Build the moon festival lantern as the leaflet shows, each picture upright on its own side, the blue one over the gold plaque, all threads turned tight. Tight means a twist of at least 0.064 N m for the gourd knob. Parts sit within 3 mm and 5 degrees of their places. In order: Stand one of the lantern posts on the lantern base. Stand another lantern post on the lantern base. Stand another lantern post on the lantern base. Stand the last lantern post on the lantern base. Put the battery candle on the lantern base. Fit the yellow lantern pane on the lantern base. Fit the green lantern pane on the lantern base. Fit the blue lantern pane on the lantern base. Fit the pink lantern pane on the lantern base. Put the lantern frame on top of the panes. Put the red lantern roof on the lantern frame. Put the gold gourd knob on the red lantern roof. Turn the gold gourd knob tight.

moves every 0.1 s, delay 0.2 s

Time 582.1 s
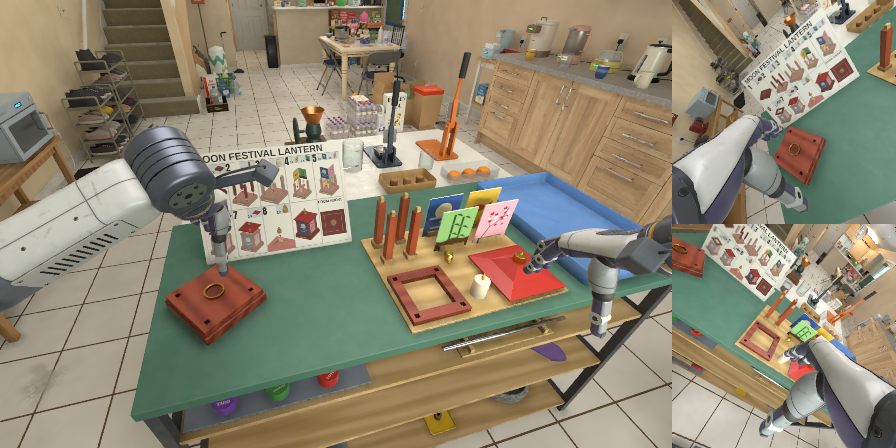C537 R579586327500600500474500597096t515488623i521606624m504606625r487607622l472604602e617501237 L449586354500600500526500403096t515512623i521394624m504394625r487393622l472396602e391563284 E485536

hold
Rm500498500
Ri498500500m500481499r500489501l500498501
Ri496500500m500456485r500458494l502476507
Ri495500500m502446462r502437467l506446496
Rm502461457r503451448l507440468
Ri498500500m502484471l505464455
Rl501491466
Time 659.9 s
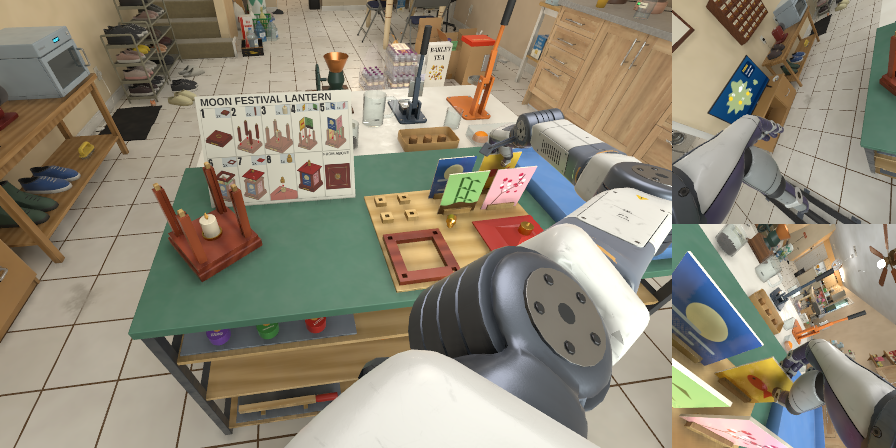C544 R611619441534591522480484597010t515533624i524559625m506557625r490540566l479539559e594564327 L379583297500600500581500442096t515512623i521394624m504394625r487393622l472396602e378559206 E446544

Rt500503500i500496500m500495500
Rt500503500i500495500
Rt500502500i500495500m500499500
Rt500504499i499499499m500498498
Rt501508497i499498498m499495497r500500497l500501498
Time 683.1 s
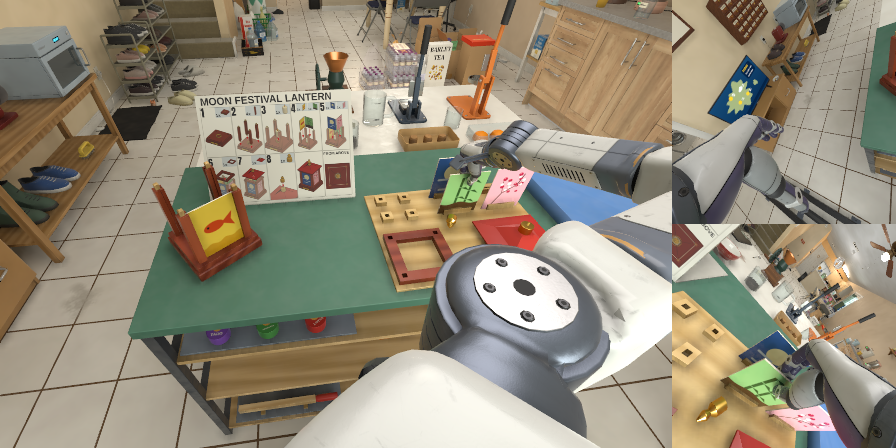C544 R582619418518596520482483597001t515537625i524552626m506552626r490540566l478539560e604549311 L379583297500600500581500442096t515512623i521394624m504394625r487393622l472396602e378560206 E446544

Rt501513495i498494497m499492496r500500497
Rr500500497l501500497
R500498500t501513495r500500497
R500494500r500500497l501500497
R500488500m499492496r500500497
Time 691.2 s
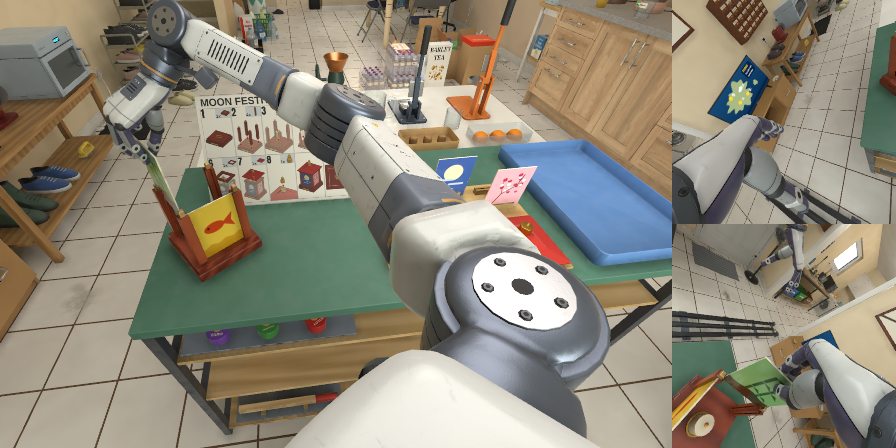C544 R409578380479597508434491425000t515537624i524551625m506550626r490543556l478542551e500553358 L379583297500600500581500442096t515512623i521394624m504394625r487393622l472396602e378560206 E446544

R500503500
R500508500
R500513501
R500518501
R500524500
R500528500
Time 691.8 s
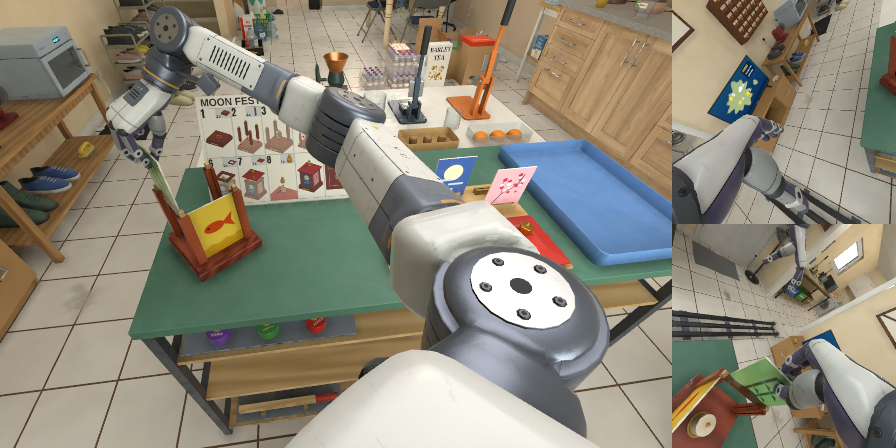C544 R409582380479597508434491425000t515537624i524551625m506550626r490543556l478542551e501555358 L379583297500600500581500442096t515512623i521394624m504394625r487393622l472396602e378560206 E446544

R501532500e506511501
R501534500e505513500
R500533500e503514499
R499532500
R500527500
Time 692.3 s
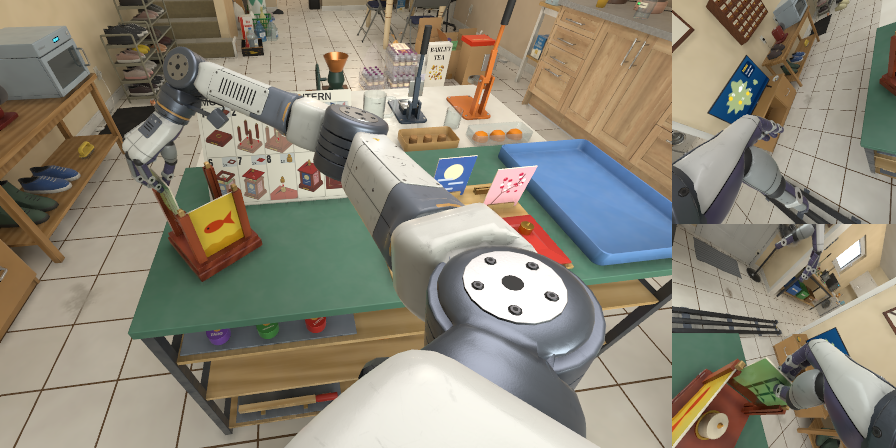C544 R409598380479597508434491425000t515537624i524551625m506550626r490543556l478542551e503562358 L379583297500600500581500442096t515512623i521394624m504394625r487393622l472396602e378560206 E446544

R500519500
R501513500
R500510500
R500507500
R500506500501500500500
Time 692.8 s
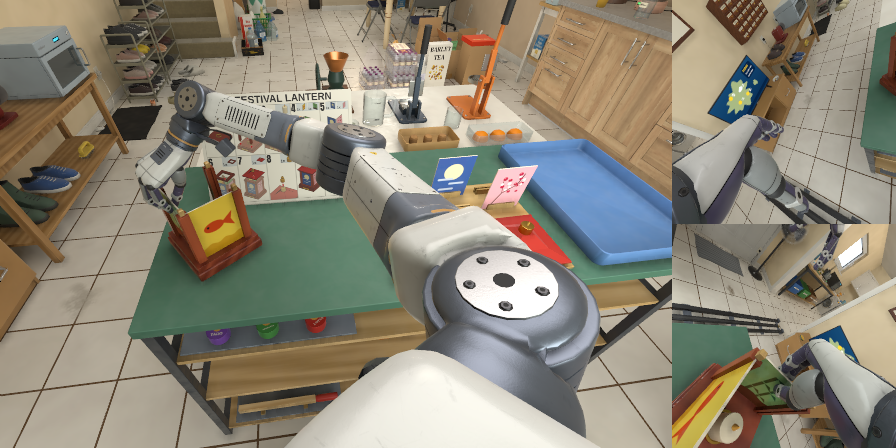C544 R409609380479597508434491425000t515537624i524551625m506550626r490543556l478542551e503567357 L379583297500600500581500442096t515512623i521394624m504394625r487393622l472396602e378560206 E446544

hold
hold
Rt500510497i499495498m500495497
Rt500503499i500498499m500498499
Rt500499500i500501500m500501500
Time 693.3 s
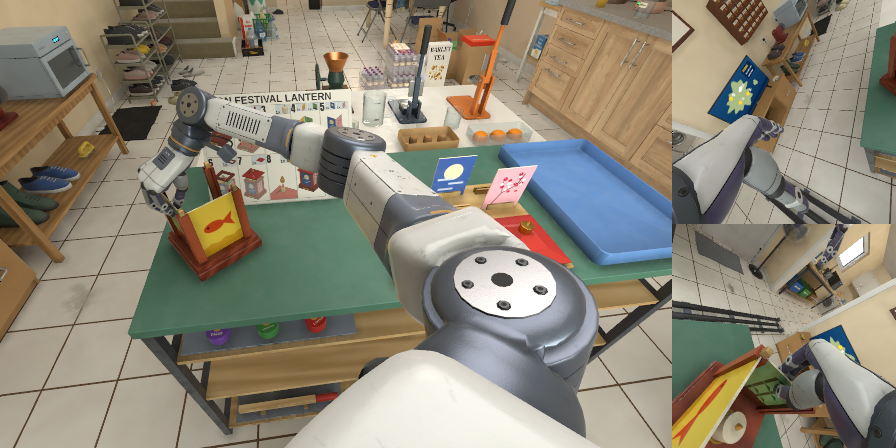C544 R409611380479597508434492425000t515536625i524551625m507550625r490543556l478542551e503567357 L379583297500600500581500442096t515512623i521394624m504394625r487393622l472396602e378560206 E446544

Rt500497500i500504500m500503500
Rt500496500i500505500m500505500
Rt500490500i500512500m499514500r500498504l501498504
Rt500494500i500510500m500512500l500499503
Rt500498500m500507500r500498507l501498506
Rr500499504l500499503
Rr500500504l500500503
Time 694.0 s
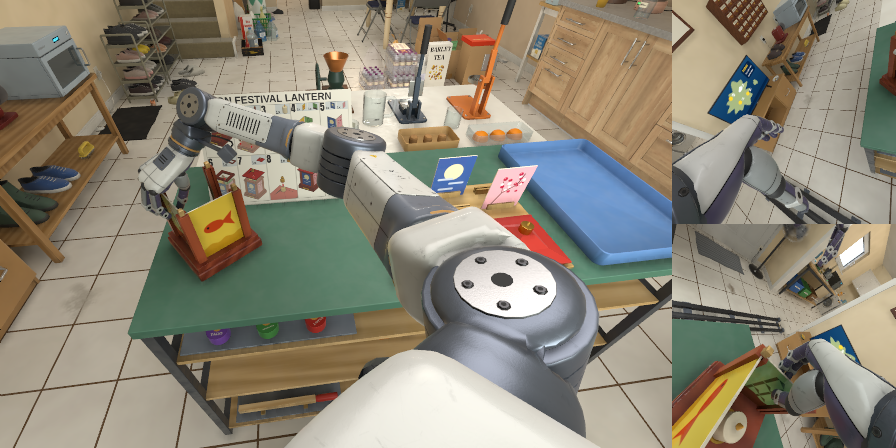C544 R409611380479597508434492425021t515528625i524563625m506564625r490541559l478540554e503567357 L379583297500600500581500442096t515512623i521394624m504394625r487393622l472396602e378560206 E446544

R500499500r500500502l500500502
R500492500r500500502
R500482500t500497500i500503500m500503500r500500502l501500501
R500469500l501500501
R503461501500501500500r500499501
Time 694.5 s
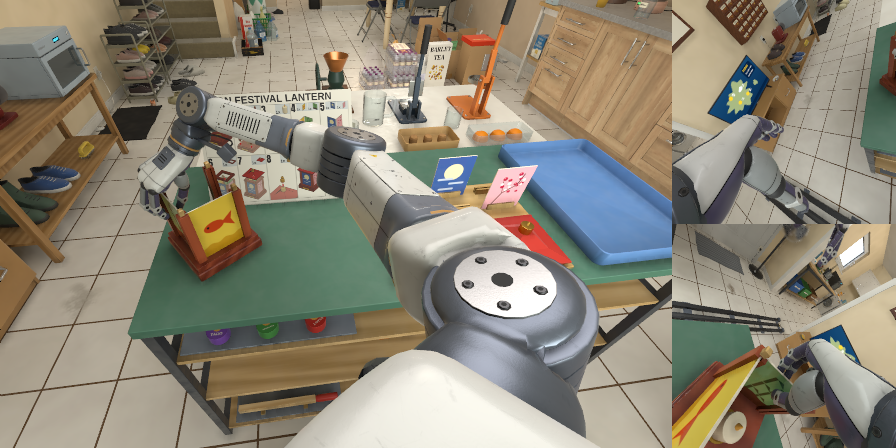C544 R409607380479597508434492425022t515529625i524565625m506565625r490541565l478539558e503566357 L379583297500600500581500442096t515512623i521394624m504394625r487393622l472396602e378560206 E446544

R512468503500504501500
R523481507500509501500
R538493512500514501500e551497509
R548498516500518501500e564497506
R553500517500519502500e565497502
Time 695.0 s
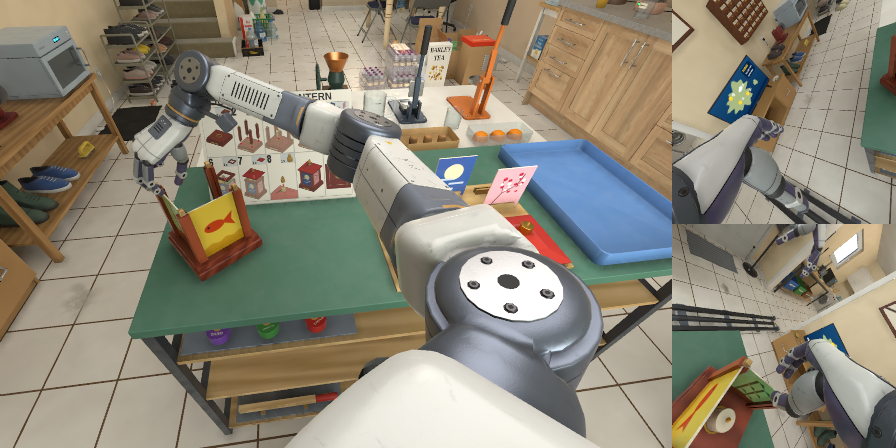C544 R419594383479597512425492434026t515526625i524567625m506567625r490540566l479539559e517561361 L379583297500600500581500442096t515512623i521394624m504394625r487393622l472396602e378560206 E446544

R553500516500520502500
R553500516501520501500
R552500516501520501500
R552500517501520501500
R553500517501520501500
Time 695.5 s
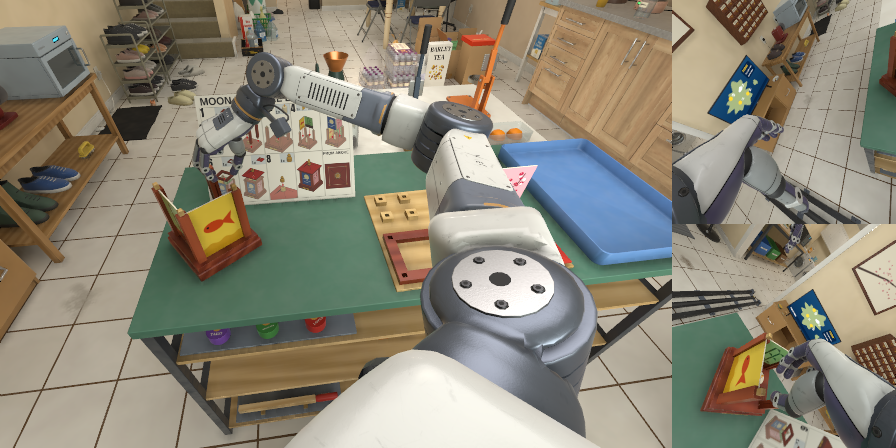C544 R444594391482596520408490462026t515526625i524567625m506567625r490540566l479539559e550558358 L379583297500600500581500442096t515512623i521394624m504394625r487393622l472396602e378560206 E446544

R552501517501519501500
R552501516501519501500
R552500517501520500500
R552500517502520500500
R552500517502520500500
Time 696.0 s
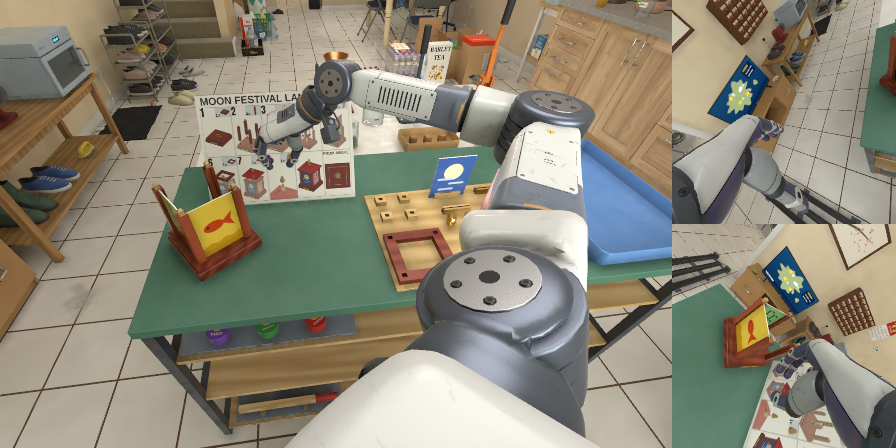C544 R473594401488596527401489498026t515526625i524567625m506567625r490540566l479539559e574549347 L379583297500600500581500442096t515512623i521394624m504394625r487393622l472396602e378560206 E446544

R552500517502520500500
R552500517502520500500e523485477
R551500517501520500500
R551500517501520500500
R552501517502520500500
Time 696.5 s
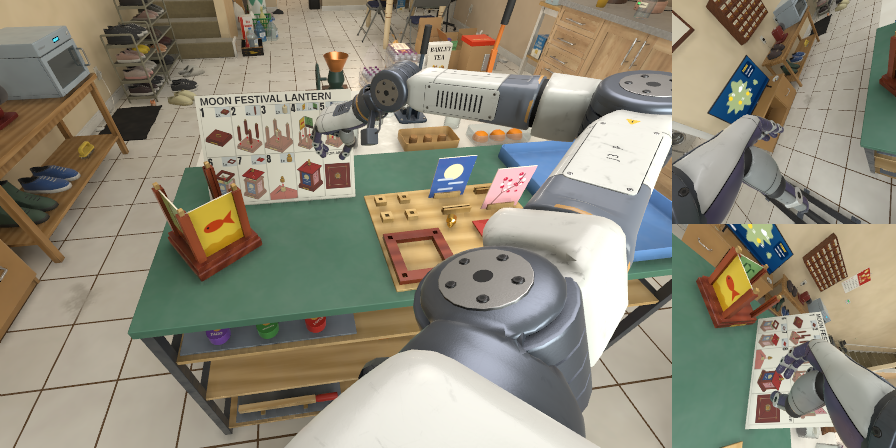C544 R502594410500594533407488535026t515526625i524567625m506567625r490540566l479539559e588539335 L379583297500600500581500442096t515512623i521394624m504394625r487393622l472396602e378560206 E446544

R552501517502520499500
R552500518502520499500
R551500518502520499500e508495488
R552500518502520499500
R552500518502520499500
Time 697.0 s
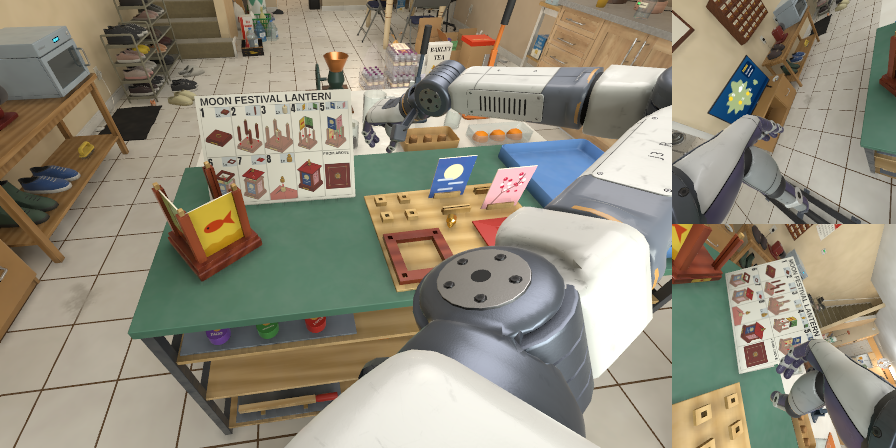C544 R530594419512593533426486566026t515526625i524567625m506567625r490540566l479539559e594533326 L379583297500600500581500442096t515512623i521394624m504394625r487393622l472396602e378560206 E446544

R552500518501520499500
R552502518501520499500
R552506518502520498500
R549513517502519498500
R546519517501518498500
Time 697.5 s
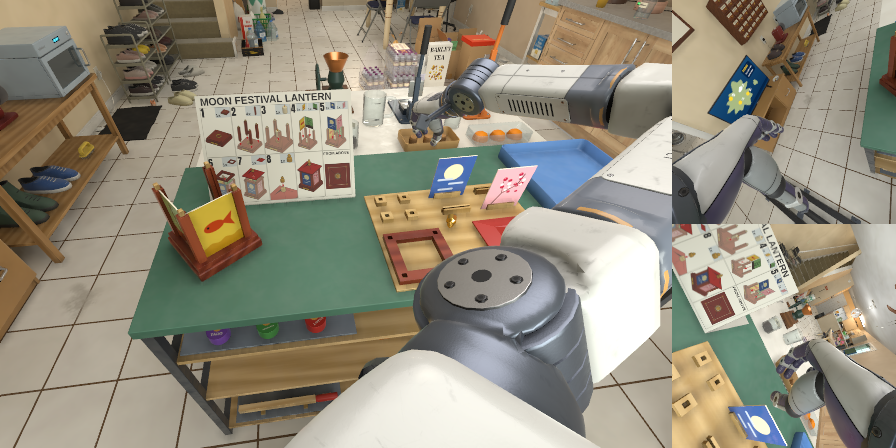C544 R562595430527592528458485590026t515526625i524567625m506567625r490540566l479539559e595532324 L379583297500600500581500442096t515512623i521394624m504394625r487393622l472396602e378560206 E446544

R537523514501515499500
R525524509501510499500
R513519505500505499500
R503512501
hold
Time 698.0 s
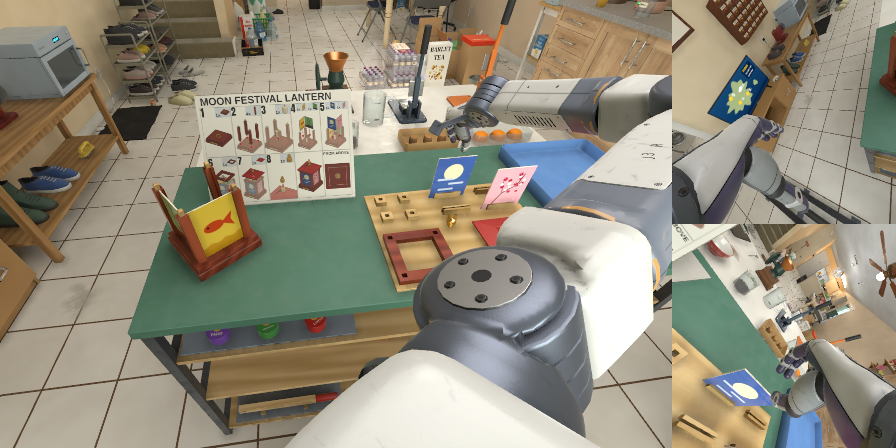C544 R579606436534592522480484597026t515526625i524567625m506567625r490540566l479539559e592536328 L379583297500600500581500442096t515512623i521394624m504394625r487393622l472396602e378560206 E446544

hold
R500500500
hold
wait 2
R499505500
R499511500
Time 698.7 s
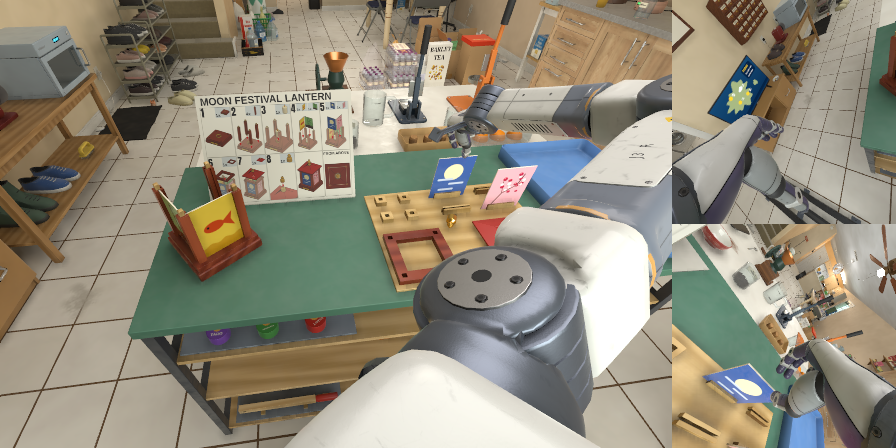C544 R579607435534591522480485597026t515526625i524567625m506567625r490540566l479539559e592536329 L379583297500600500581500442096t515512623i521394624m504394625r487393622l472396602e378560206 E446544

R500519501501500500500
R500525501
R500522501
R500514500
R500506500
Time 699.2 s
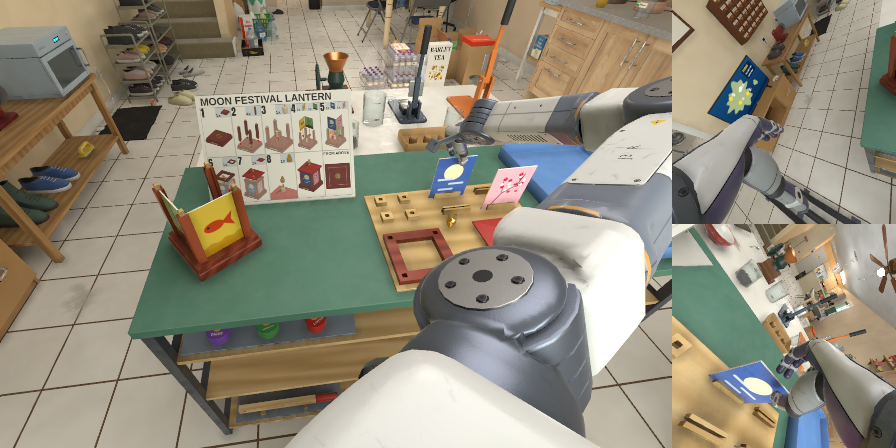C544 R579616436534591522480484597026t515526625i524567625m506567625r490540566l479539559e591539331 L379583297500600500581500442096t515512623i521394624m504394625r487393622l472396602e378560206 E446544

hold
R500500500
Rt500506500i500496500m500495500
hold
Rt500506500i500496500m500494500
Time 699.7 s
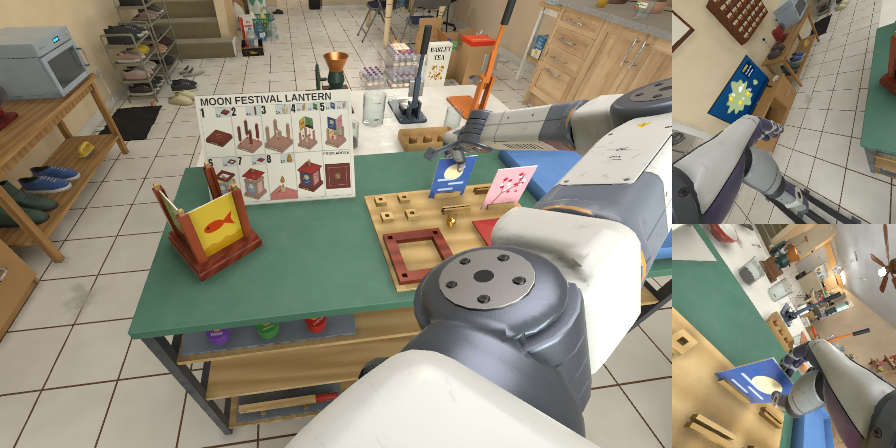C544 R579619436534591523480484597024t515527625i524567625m506566626r490540566l479539559e590540332 L379583297500600500581500442096t515512623i521394624m504394625r487393622l472396602e378560206 E446544

Rt500505500i500496500m500494500
Rt500505500i500496500m500494500
Rt500505500i500496500m500494500
Rt500505500i500495500m500494500
Rt500505500i500495500m500494500
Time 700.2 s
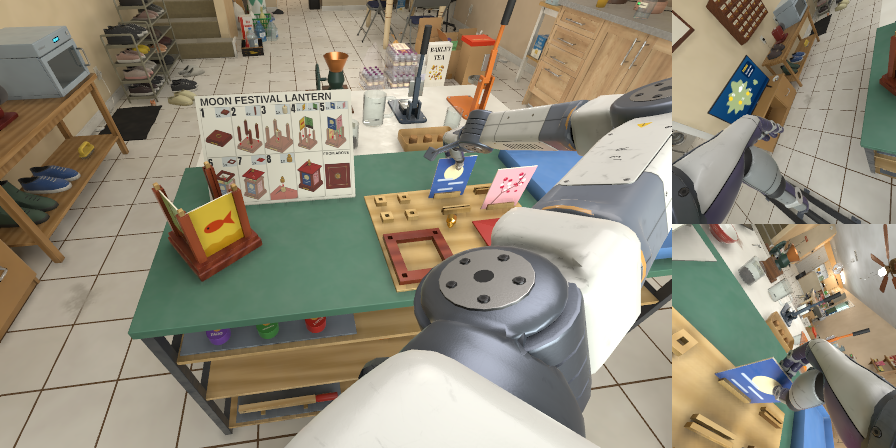C544 R579619436534591523480484597007t515536625i524560625m506556626r490540566l479539559e590540332 L379583297500600500581500442096t515512623i521394624m504394625r487393622l472396602e378560206 E446544

Ri500495500
Rt500500499i500495500m500499499
Rt500502499m500497498
Rt500509497i499499499m499495497r500500499
Rt501515496i499498498m499493497r500500497l500500498
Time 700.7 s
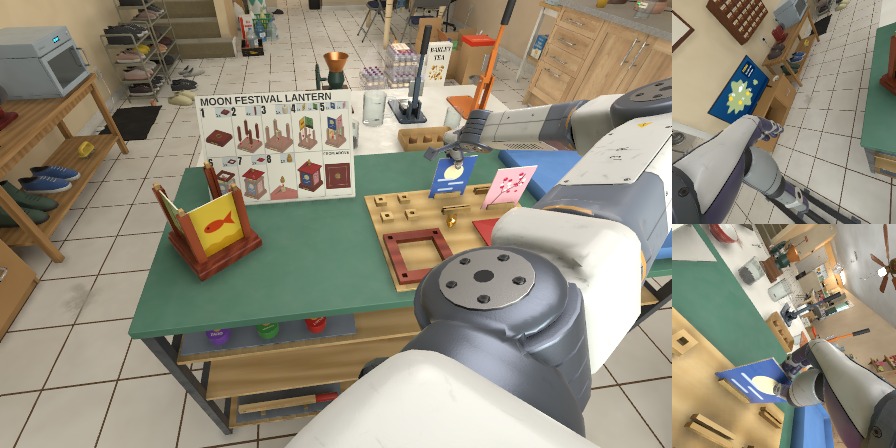C544 R579619436534591523480484597001t515537625i524553626m507553626r490540566l479539559e590540332 L379583297500600500581500442096t515512623i521394624m504394625r487393622l472396602e378560206 E446544

Rt501517495i498496498m499492497
R500499500r500500497l501500497
R500496500t501514495i499494498m499490496r500500497
R500492499m499490495r500500497l501501498
R500485499r500500497l500500498e505497493
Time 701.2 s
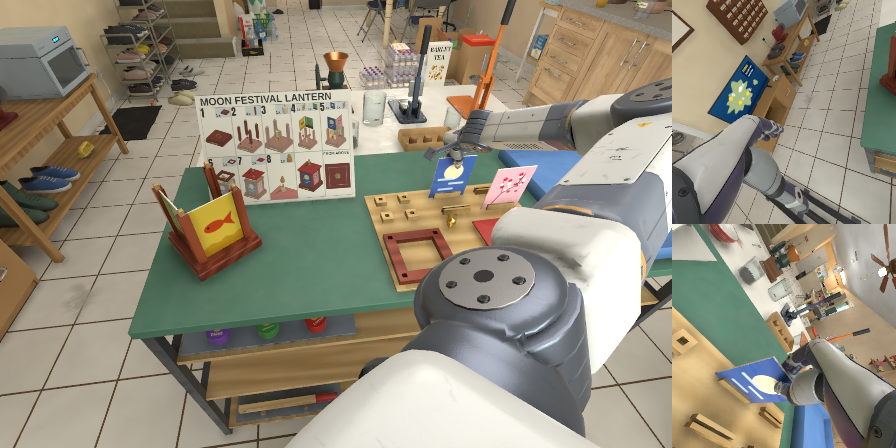C544 R579618436534591523480484597000t515540625i523554625m506553627r490540562l479539556e590539332 L379583297500600500581500442096t515512623i521394624m504394625r487393622l472396602e378560206 E446544

R501481499e506496491
R500483499r500501497l500500498
R500488499
hold
Rr499501499l500501498
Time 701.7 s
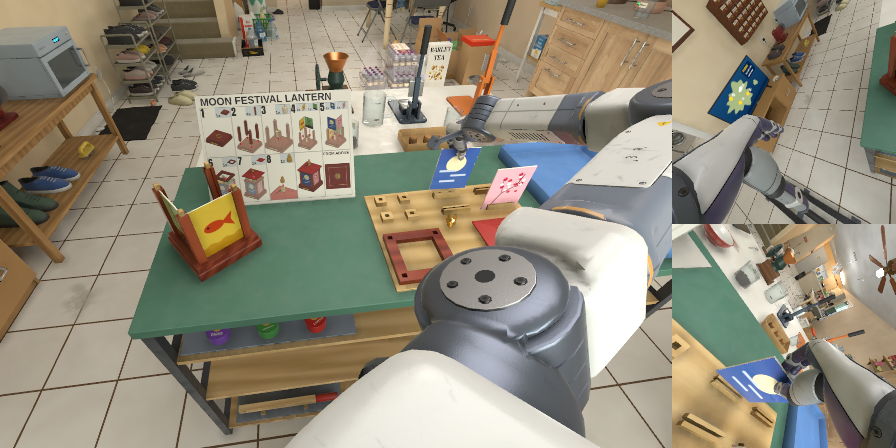C544 R579610435534591523480484597000t515540625i524554625m506553626r490540558l479540553e592538329 L379583297500600500581500442096t515512623i521394624m504394625r487393622l472396602e378560206 E446544

hold
hold
R493496498501497500500r500501499l500501499
R484491496500493500500
R471484493500488500500
R461479490500483499500
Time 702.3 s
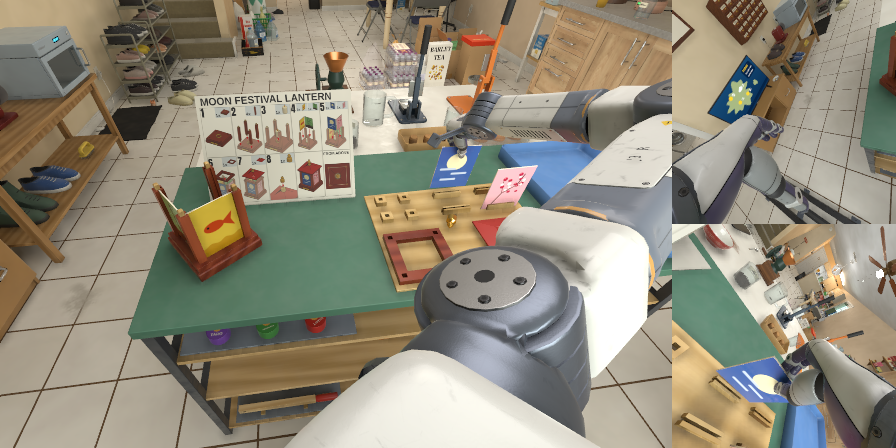C544 R577609435533591524477483596000t515540625i524554625m506553626r490542556l478541551e593537328 L379583297500600500581500442096t515512623i521394624m504394625r487393622l472396602e378560206 E446544

R455476487499480499500
R452475487499479500500
R452475488499479500500e500492497
R451475488499479500500e500497499
R452474488499478500500
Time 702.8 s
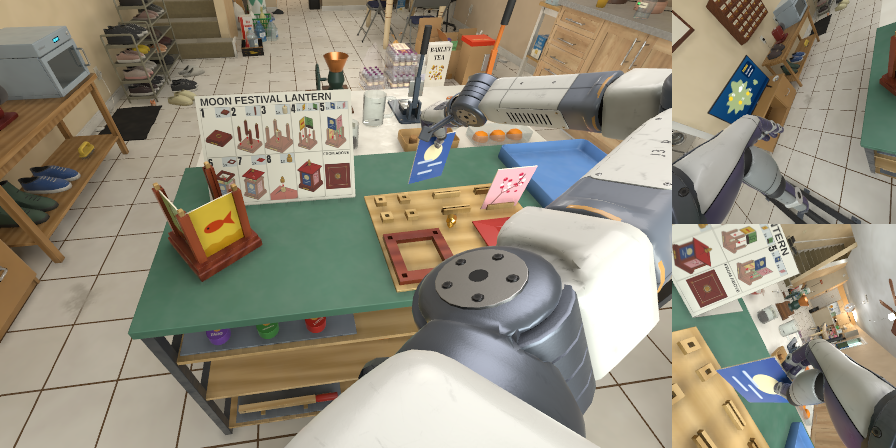C544 R552596429524591534443485581000t515540625i524554625m506553626r490542556l478542551e594531325 L379583297500600500581500442096t515512623i521394624m504394625r487393622l472396602e378560206 E446544

R452475488499478500500
R452475488499479500500
R452475488499479500500
R452475488500479500500
R452475489500479500500
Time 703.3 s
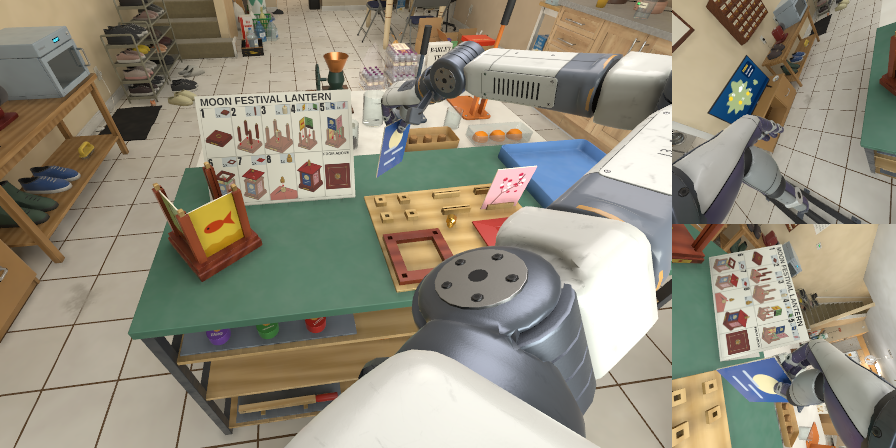C544 R528584423511591539418486556000t515540625i524554625m506553626r490542556l478542551e592533328 L379583297500600500581500442096t515512623i521394624m504394625r487393622l472396602e378560206 E446544

R452476488500478499500
R452478489500478499500
R451484488499478500500
R449489488499477500500
R449496489500478499500
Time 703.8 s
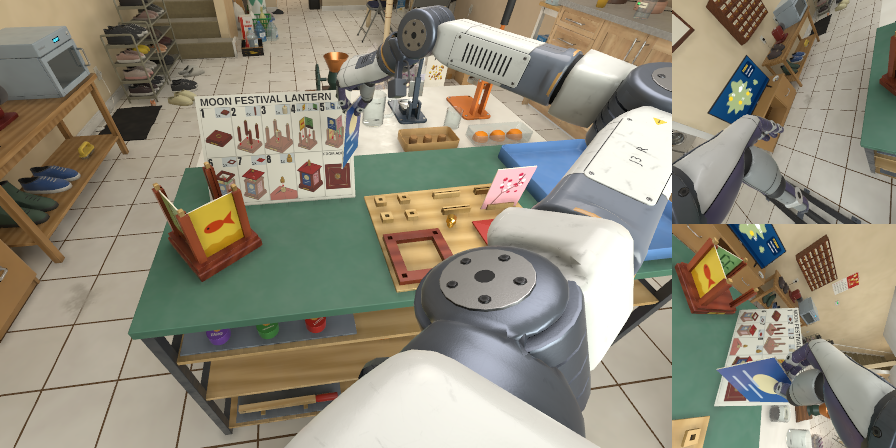C544 R502571417496591541403487519000t515540625i524554625m506553626r490542556l478542551e583542340 L379583297500600500581500442096t515512623i521394624m504394625r487393622l472396602e378560206 E446544

R448499488501478499500
R449500488500478500500
R448500488500477500500
R448500488500477499500
R448500489501477499500
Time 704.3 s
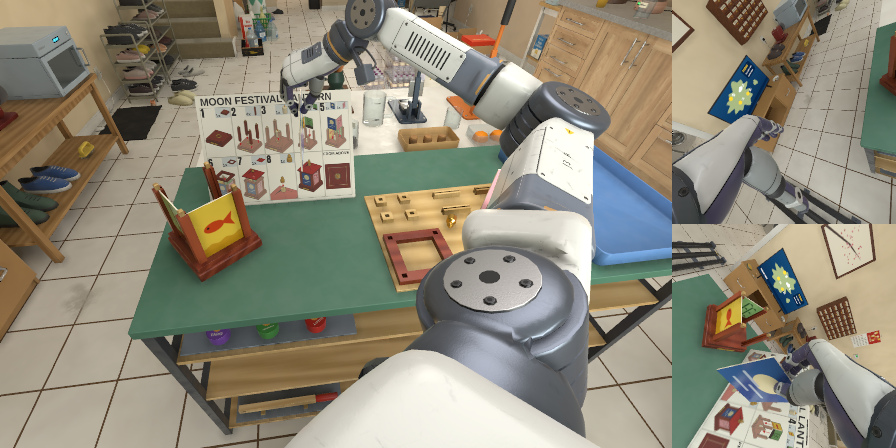C544 R471570410479591535404488474000t515540625i524554625m506552626r490542556l478542551e562553354 L379583297500600500581500442096t515512623i521394624m504394625r487393622l472396602e378560206 E446544

R448499488501477500500e443506517
R448499488501478500500
R450500489501479499500
R454501490501480499500
R465503492500485500500
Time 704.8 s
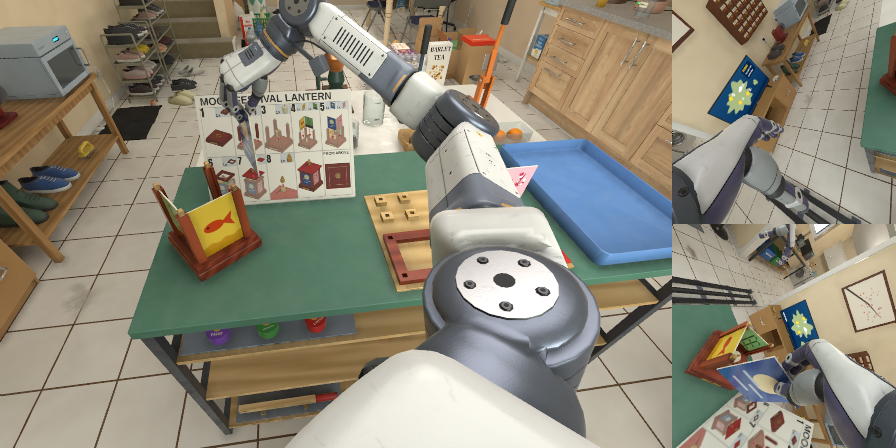C544 R445569404469591526421490440000t515540625i524554625m506552626r490542556l478542551e532556362 L379583297500600500581500442096t515512623i521394624m504394625r487393622l472396602e378560206 E446544

R478504495500491500500
R492503498501496500500
hold
R501500500500500500500
hold
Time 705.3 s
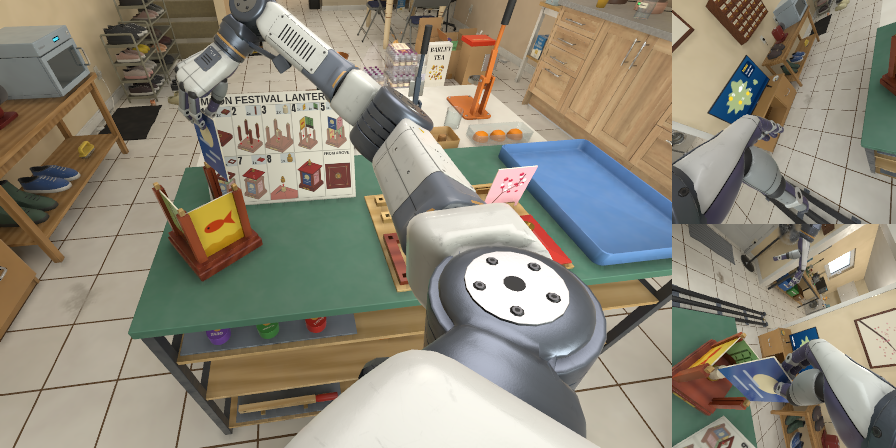C544 R432571401465591520435491425000t515540625i524554625m506552626r490542556l478542551e518556361 L379583297500600500581500442096t515512623i521394624m504394625r487393622l472396602e378560206 E446544

hold
hold
hold
hold
hold
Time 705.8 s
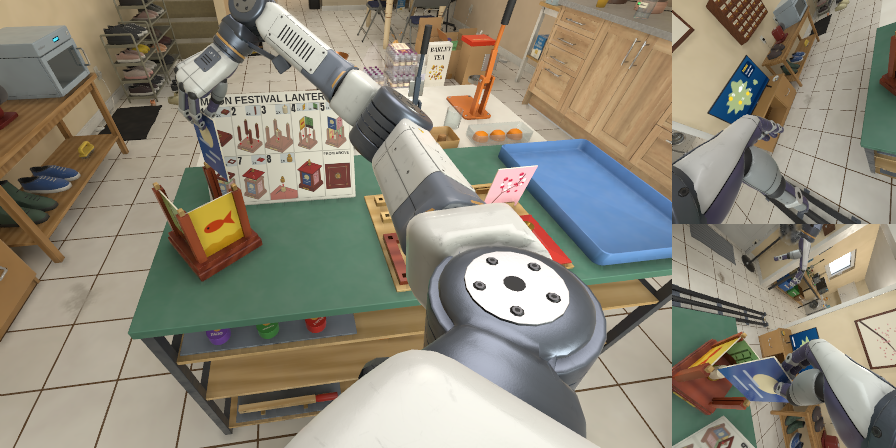C544 R432571401465591520435491425000t515540625i524554625m506552626r490542556l478542551e518555361 L379583297500600500581500442096t515512623i521394624m504394625r487393622l472396602e378560206 E446544

R500502500501499499500
R500504501501499498500
R500506500
R500507500501500499500m499492496r500501499
R501507500
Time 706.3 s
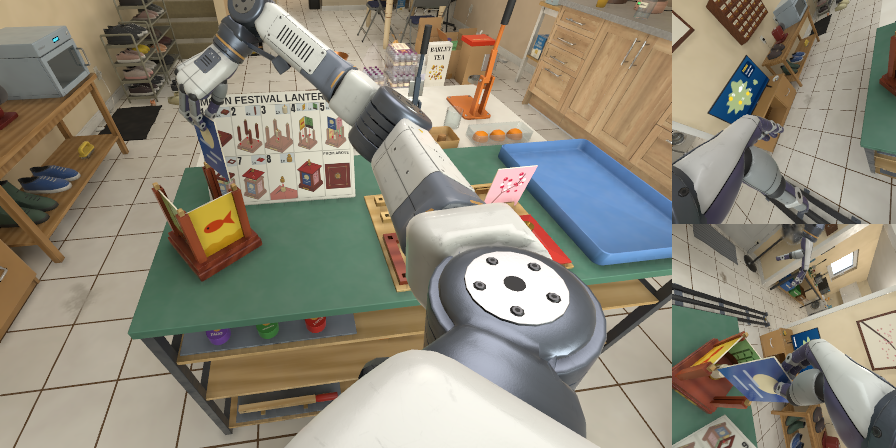C544 R432572401466592520435493424000t515540625i524554625m506552626r490542556l478542551e517556361 L379583297500600500581500442096t515512623i521394624m504394625r487393622l472396602e378560206 E446544

R500506500
hold
R500501500
hold
hold
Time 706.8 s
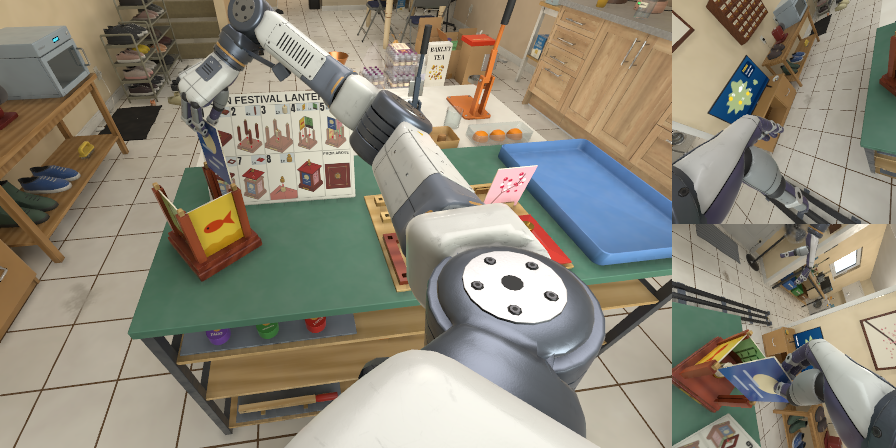C544 R432575401467592521435494424000t515540625i524554625m506552626r490543555l478542550e518557361 L379583297500600500581500442096t515512623i521394624m504394625r487393622l472396602e378560206 E446544

hold
R500500500
R499501500
R499502500
R500504500
R500504500
R500504500
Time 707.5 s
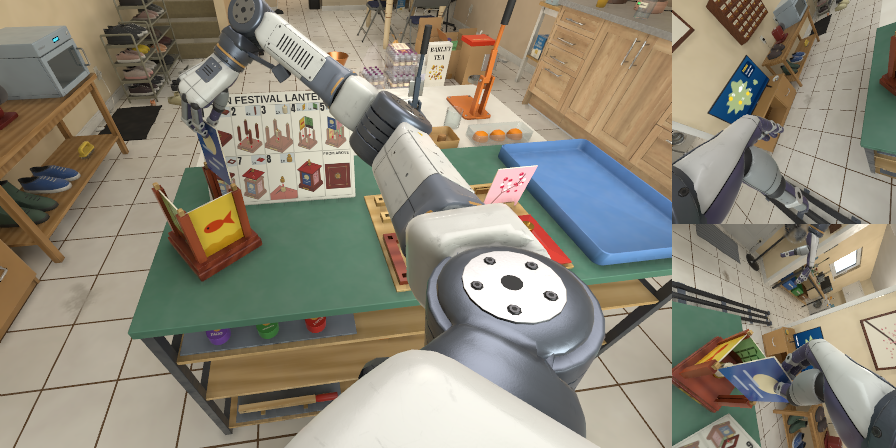C544 R432576401467592521435494424000t515540625i524554625m506552626r490543555l478542550e518557361 L379583297500600500581500442096t515512623i521394624m504394625r487393622l472396602e378560206 E446544

hold
hold
hold
R501503500499500501500
R501508500
R501513500
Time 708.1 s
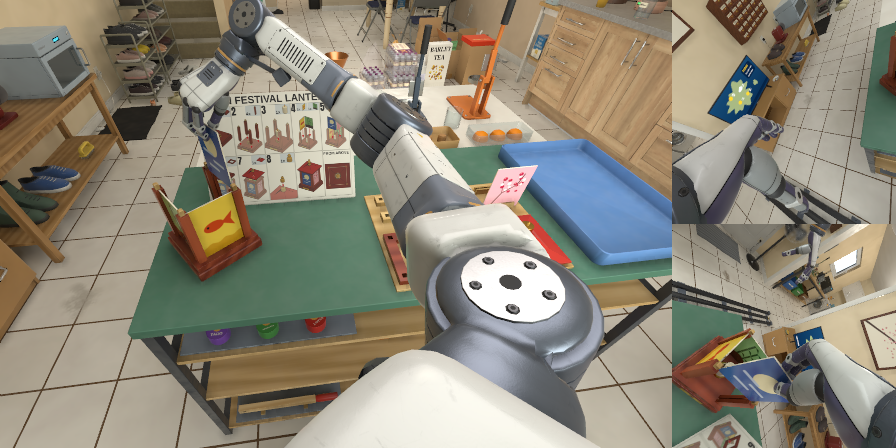C544 R432577401466592521435493424000t515540625i524554625m506552626r490543555l478542550e518558361 L379583297500600500581500442096t515512623i521394624m504394625r487393622l472396602e378560206 E446544

R501518500
R500523500
R500528500
R500532500e505510499
R500534499
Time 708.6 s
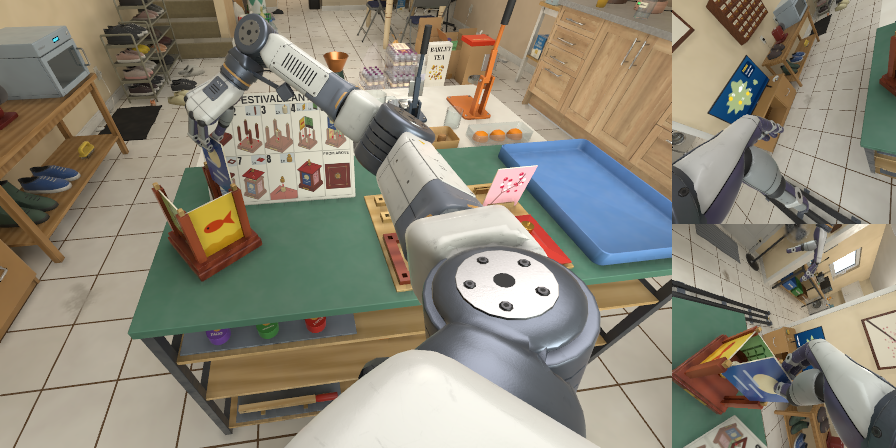C544 R432588401466592520435492424000t515540625i524554625m506552626r490543555l478542550e520563361 L379583297500600500581500442096t515512623i521394624m504394625r487393622l472396602e378560206 E446544

R500534499
R500532500
R500526500t500514495i498494497
R500520500
R500513500
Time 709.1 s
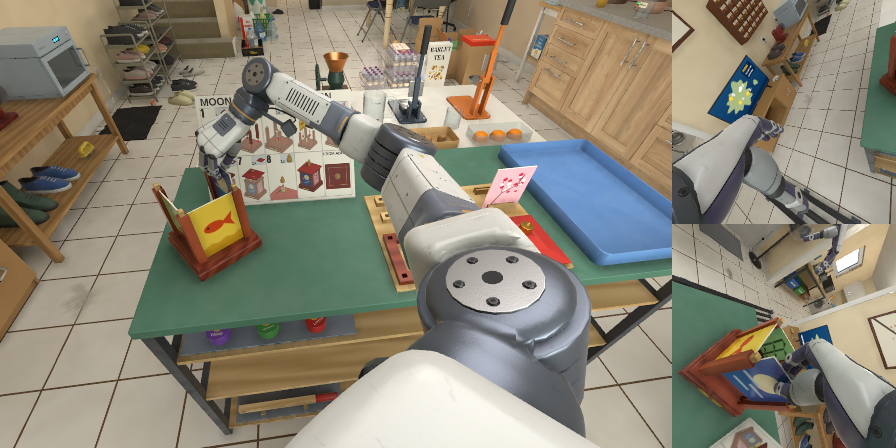C544 R432604401466592520435492424000t515540625i524554625m506552626r490543555l478542550e522570359 L379583297500600500581500442096t515512623i521394624m504394625r487393622l472396602e378560206 E446544

R500510500
R500507500
R500505500
R500502500
hold
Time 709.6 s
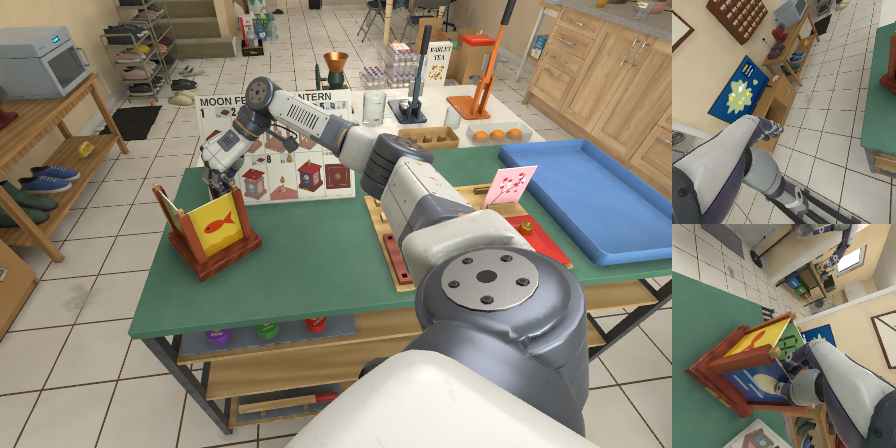C544 R432611401466592520435492424000t515540625i523554625m506553626r490543555l478542550e522572359 L379583297500600500581500442096t515512623i521394624m504394625r487393622l472396602e378560206 E446544

hold
Rt500507498i499497499m500496498
Rt500501500i500499500m500499500
Rt500498500i500502500m500502500
Rt500496500i500504500m500504500
R500501500t500490499i501512500m500513499r500499502l500499501
Rt500490499i500510500m500511499r500498506l501498505
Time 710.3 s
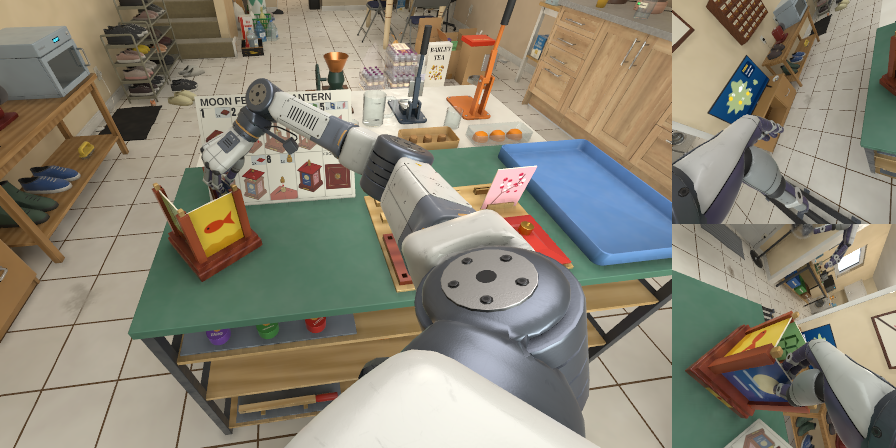C544 R432611401466592520435492424003t515537625i523556625m506555626r490543555l478542550e522572359 L379583297500600500581500442096t515512623i521394624m504394625r487393622l472396602e378560206 E446544

Rt500494499i500504500m500506499r500499504l500499504
Rl501498504
R500496500r500499505l500499504
R500489500l501499504
R500477500t500501500r500499504l500501503
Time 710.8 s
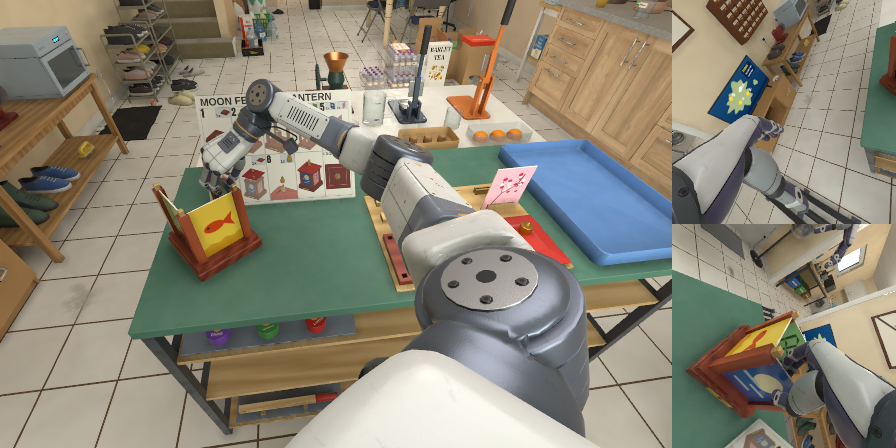C544 R432611401466592520435492424021t515529624i523564625m506565625r490541561l479539556e522572359 L379583297500600500581500442096t515512623i521394624m504394625r487393622l472396602e378560206 E446544

R500464500r500500502l500500502
R500455500e499481504
R500453500e498478504
R500460500
R500472500
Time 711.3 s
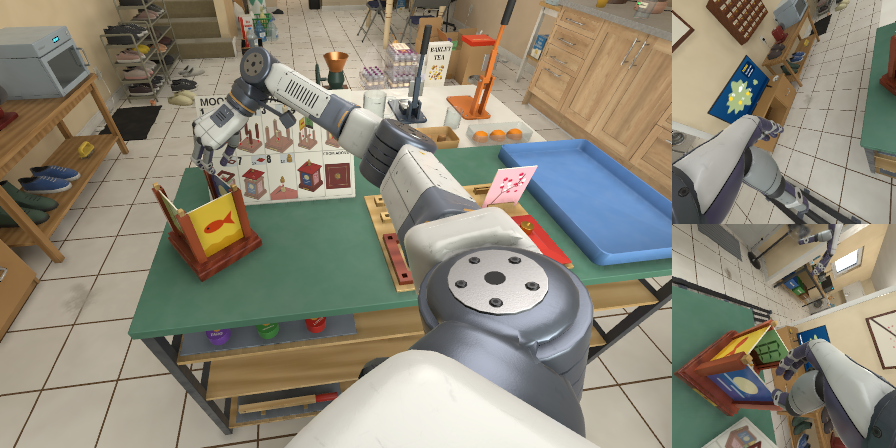C544 R432589401466592520435492424020t515530624i523564625m506565625r490540566l478539560e521564361 L379583297500600500581500442096t515512623i521394624m504394625r487393622l472396602e378560206 E446544

R500485500
R500495500
hold
hold
R500500500
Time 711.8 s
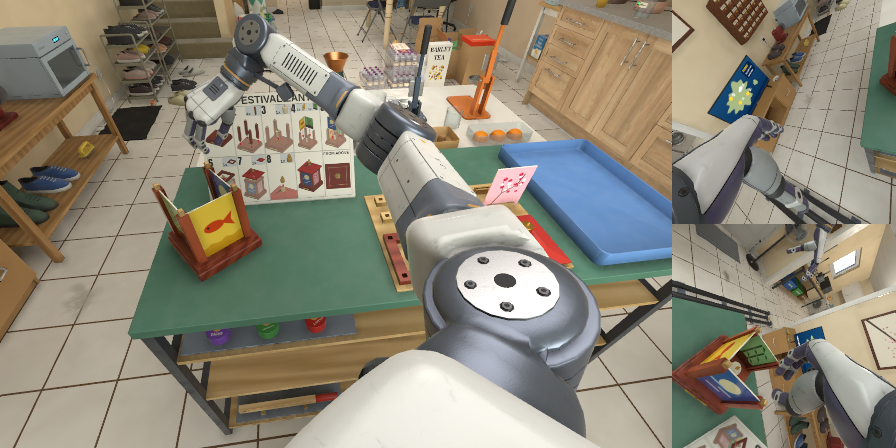C544 R432584401466592520435492424020t515530624i523564625m506565625r490540566l478539560e520561361 L379583297500600500581500442096t515512623i521394624m504394625r487393622l472396602e378560206 E446544

R502498503501501500500
R510493511502504499500
R521485521503509498500
R533477530503514497500e519485502
R546469539504519497500e527478502
R560463545505523498500e535478500
R575458548506528498500e541480498
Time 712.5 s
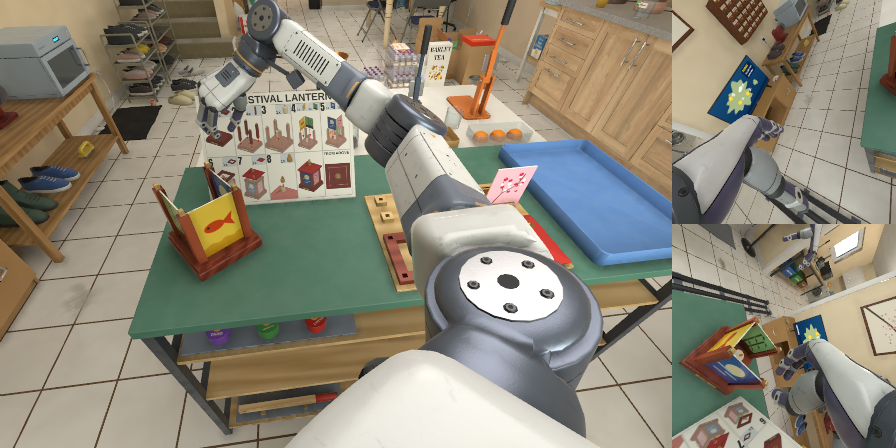C544 R446574414475592531421499438020t515530624i523564625m506565625r490540566l478539560e528554362 L379583297500600500581500442096t515512623i521394624m504394625r487393622l472396602e378560206 E446544

R589456548505533499500e547480493
R601456544504535501500e551481489
R614459539502538503500e553486484
R624466530501541506500e556493480
R629478519500541508500e556502476
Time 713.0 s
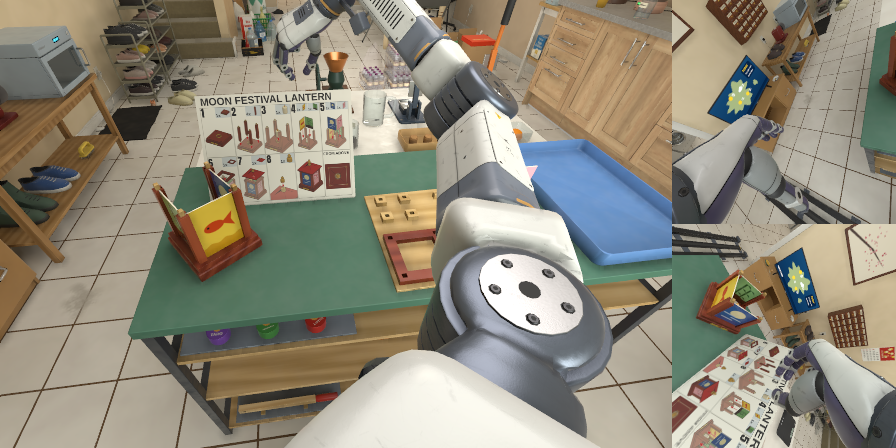C544 R490553437496589545401502487020t515530624i523564625m506565625r490540566l478539560e553545357 L379583297500600500581500442096t515512623i521394624m504394625r487393622l472396602e378560206 E446544

R632489509498541510500
R628503499496540512500
R620516490495539513500e544521469 Le501500500
R612528483495537514500e537529469
R601539478494534515500e531533469
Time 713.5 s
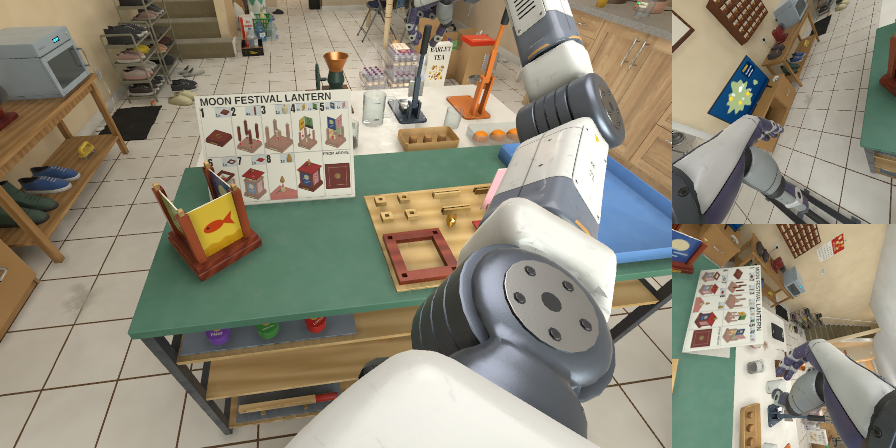C544 R559547442511592537420486559020t515530624i523564625m506565625r490540566l478539560e580549343 L379583297500600500581500442096t515512623i521394624m504394625r487393622l472396602e378560206 E446544

R586546475493530514500e524532472
R567545476494525512500e517530476
R551543478494521510500e511528478
R537537481495516508500e507523483
R525528485496511506500e504517488
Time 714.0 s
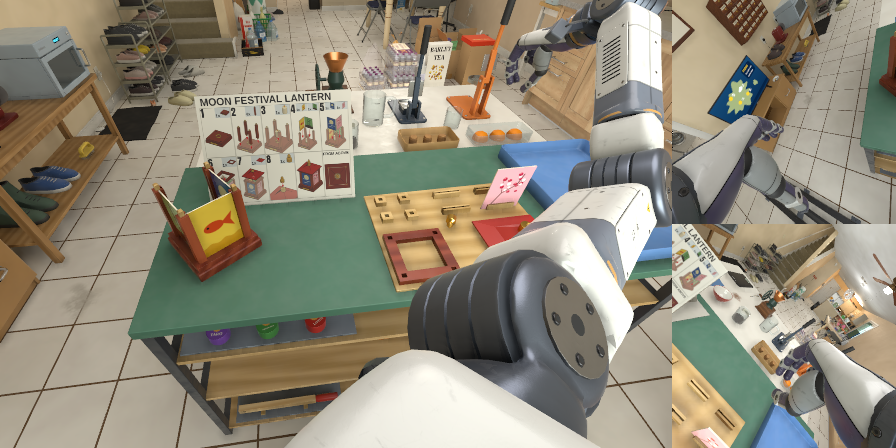C544 R605569429503598522468480593020t515530624i523564625m506565625r490540566l478539560e592566328 L379583297500600500581500442096t515512623i521394624m504394625r487393622l472396602e378560206 E446544

R515519490497507504500e502511493
R506509496499504502500
R501502499
hold
hold
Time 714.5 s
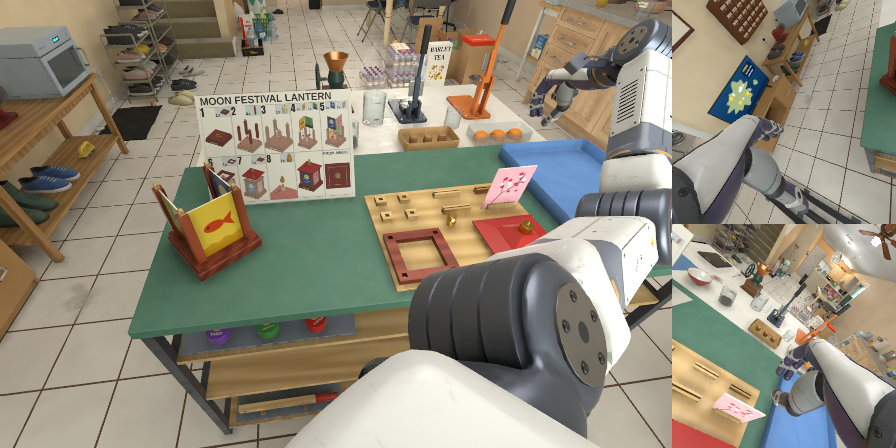C544 R614580423497598517485483597020t515530624i523564625m506565625r490540566l478539560e593572325 L379583297500600500581500442096t515512623i521394624m504394625r487393622l472396602e378560206 E446544

R500501500t500498500i500503500m500502500
R500507501t500497500m500503500
R500515501499499499500i500503500
R500529500
R500540500500500500500
